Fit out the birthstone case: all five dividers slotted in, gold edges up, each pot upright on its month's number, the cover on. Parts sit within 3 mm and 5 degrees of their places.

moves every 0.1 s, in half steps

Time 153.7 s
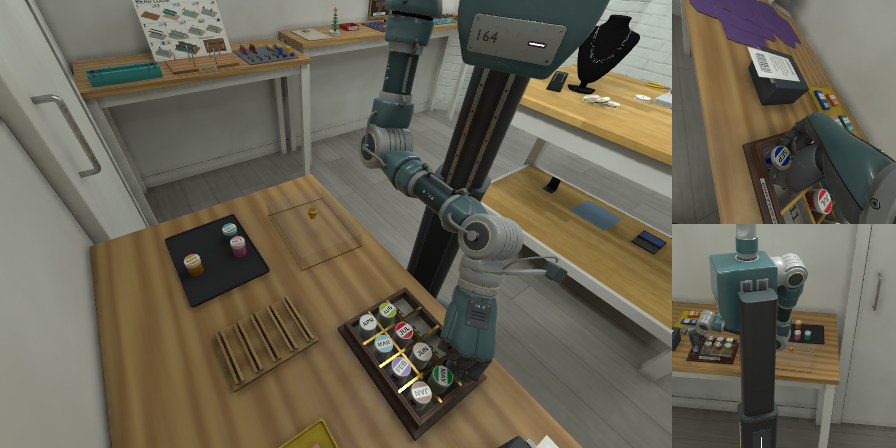C543 R559632309500600500474500403024t515520625i515574625m506544564r490542556l478541551e532588409

R464460522m500500506r500499504l501499504e463500517
R435468542m500500506r500499507e443498537
R411478554l500501503e430496557
R398486563r500499505l500500503e425490569
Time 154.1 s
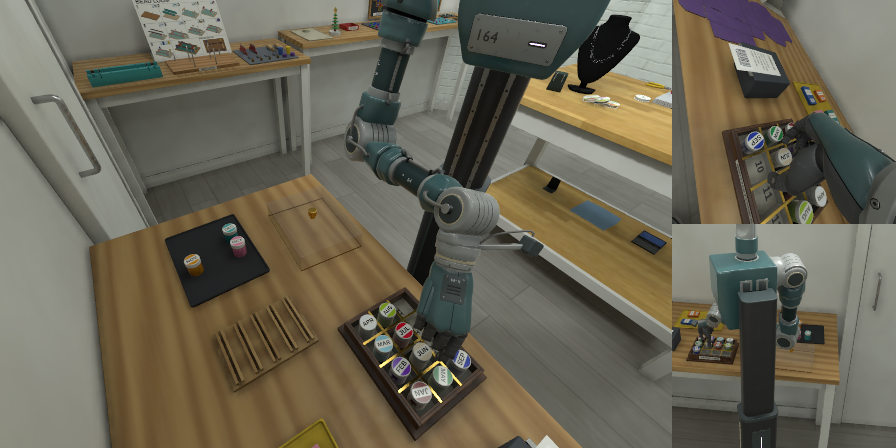C543 R547624316500600500474500403032t515514625i515579625m506544573r490541564l478540556e522587416

R394494565m500500501r500500502
R394498565r500500501
R397500565l501500501
R397500565
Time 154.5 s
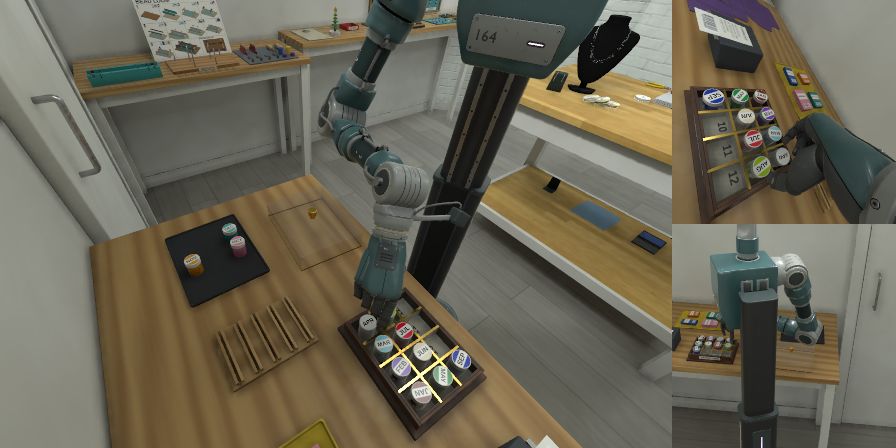C543 R523623330500600500475500403032t515514625i515579625m506544574r490540566l478540558e506583433

R395500564
R394500565l500499501e428442572
R396500566
R395500564
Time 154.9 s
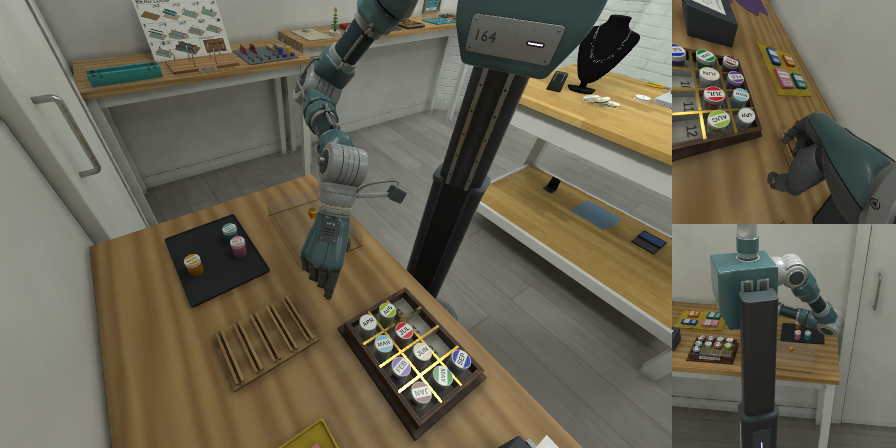C543 R501623344500600500475500403032t515514625i515579625m506544574r490540566l479539559e492571449

R395500564
R394500565
R396500566
R397500565
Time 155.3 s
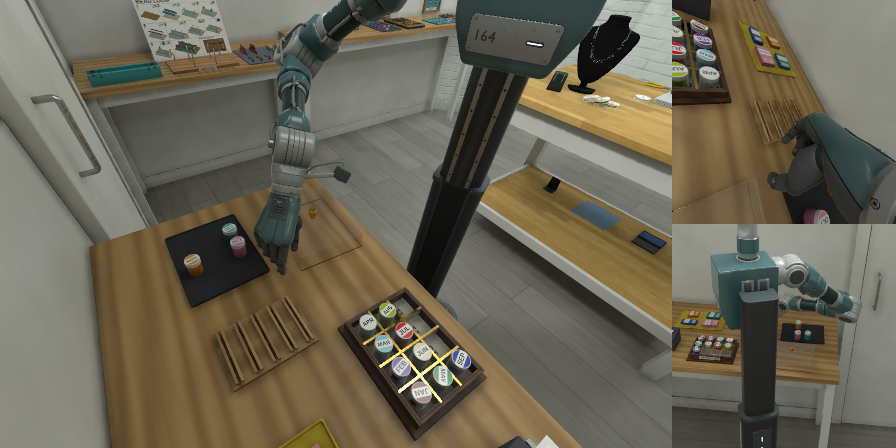C543 R478623358500600500475500403032t515514625i515579625m506544574r490540566l478539560e481555462

R397500565
R398504563
R406508558
R421512549
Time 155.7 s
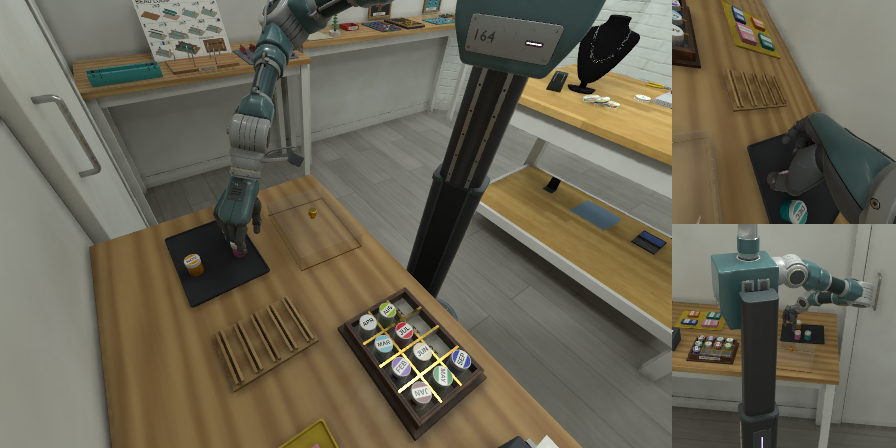C543 R458624370500600500475500403032t515514625i515579625m506544574r490540566l478539560e474539467

R447518535
R470520521
R491514511500500500500
hold
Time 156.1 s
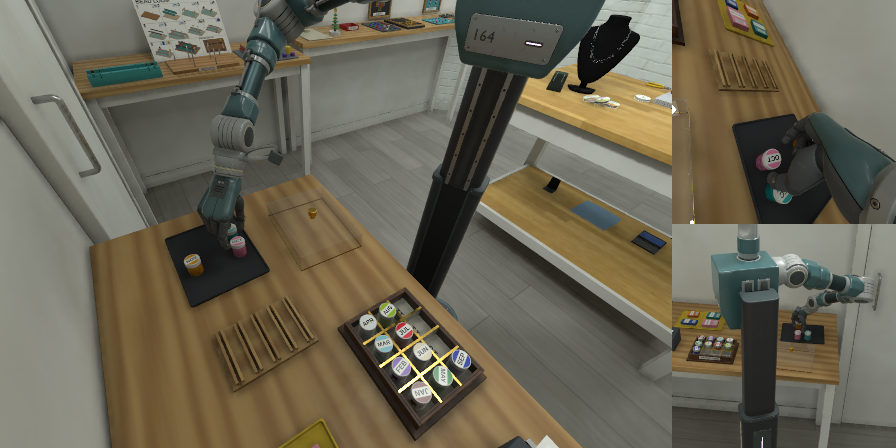C543 R447628377500600500475500403032t515514625i515579625m506544574r490540566l478539560e472537467

hold
hold
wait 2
R506498499
hold
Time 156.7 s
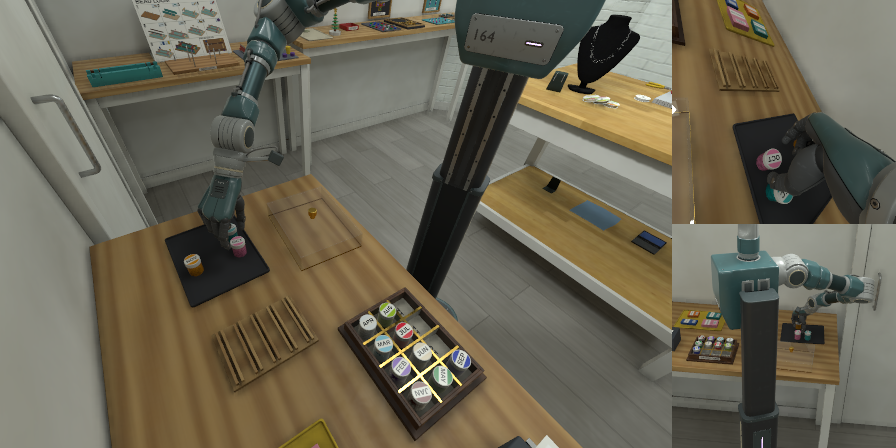C543 R447628377500600500475500403032t515514625i515579625m506544574r490540566l478539560e472537467

hold
R504498500
hold
R504500500t500503500i500497500
R507510500t500505500i500495500
R509522501500502500500
R509524501t500505500i500495500
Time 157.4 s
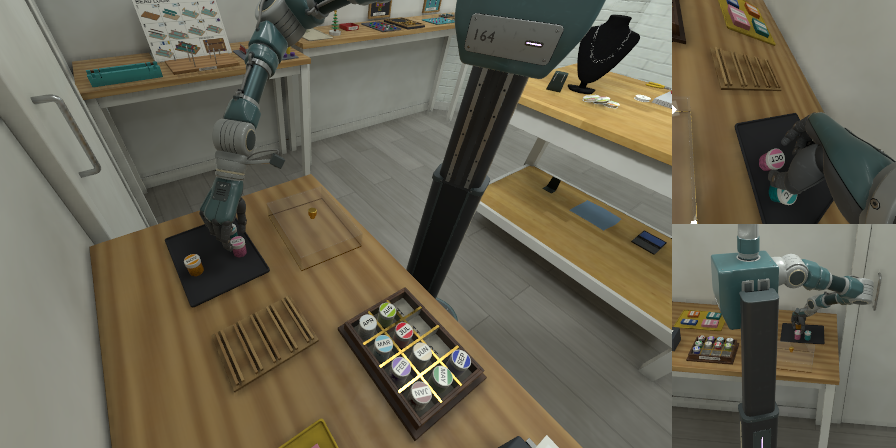C543 R448630376500600500474500403026t515518625i515575625m506544574r490540566l478539560e473539467

R506520502t500504500i500495500
Rt500504500i500495500
R504502500t500504500i500495500
Rt499505500i499495500
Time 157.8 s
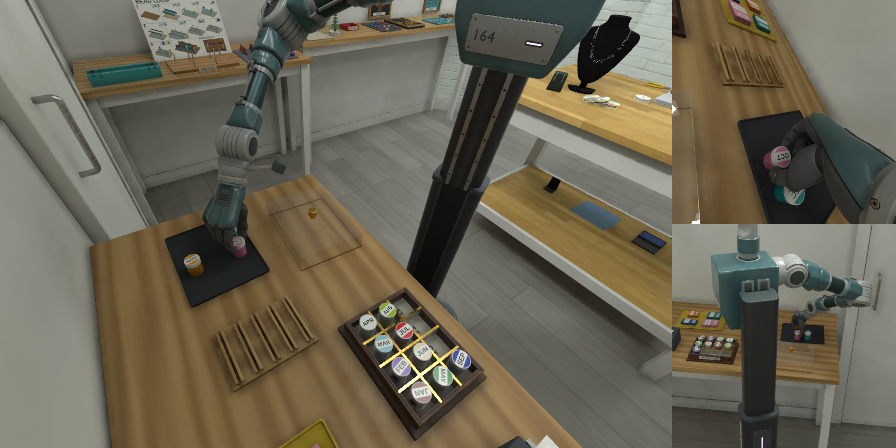C543 R448633377500600500474500403020t516522625i515570625m506544574r490540566l478539560e474541466

Rt499505500i499495500
Rt500502499i500498499
R503494499t500506498i501494498m500500499r500500499l501501499
R506472499t501510497i502489497m500500497r500500497l501500497
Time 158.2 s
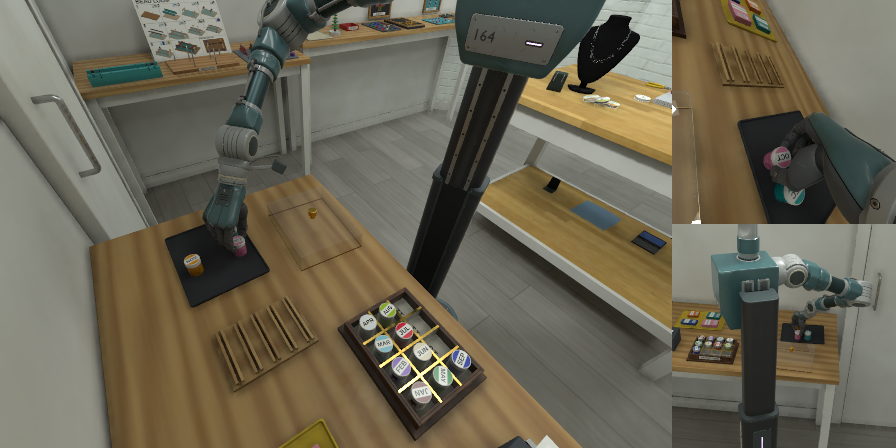C543 R448632376500600500474500403017t515524624i515568625m506544573r490540565l479539559e474541466

R512446493t501512497
R535436482t501511498i501489498m500500497r500500497l501500497
R564438467i501489497m500500497r500500497l501501497
R590452453m500500497
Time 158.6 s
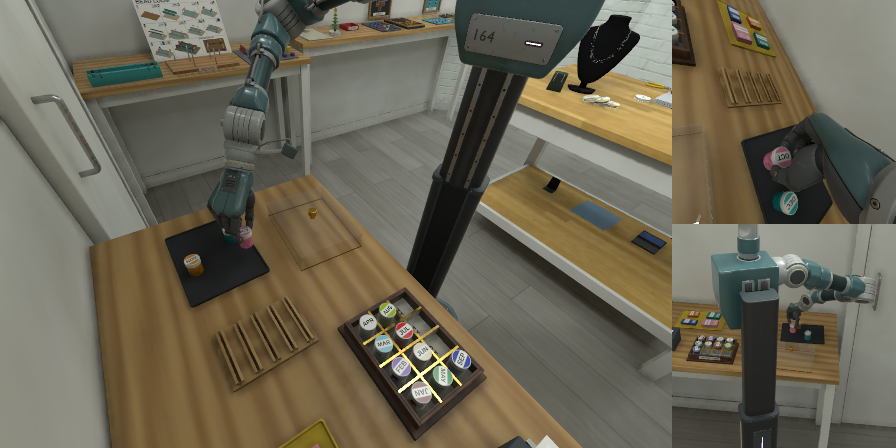C543 R457620371500600500474500403016t515525624i515567625m506544569r490540562l479540555e473536468

R606468442m500500497r500500497l500500498
R614484437m500500497r500500497l500500498
R616492437
R616496437m500500497r500501497l500501498
